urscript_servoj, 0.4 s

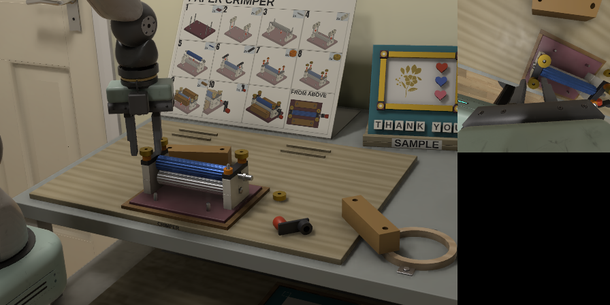R joints 26 7 12 134 -2 39 140, 369 -86 111, 0 0 -100, 47 -88 0, 31. Torso joints 470. Camera -659 -831 611, 81 45 -38, 47 -88 -5
servoj([0.4492, 0.1302, 0.2033, 2.3407, -0.0420, 0.6743, 2.4398])
rq_move(183)
set_torso([0.470])

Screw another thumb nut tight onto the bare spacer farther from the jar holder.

servoj([0.6131, 0.1407, 0.3788, 2.3408, -0.0847, 0.6715, 1.6343])
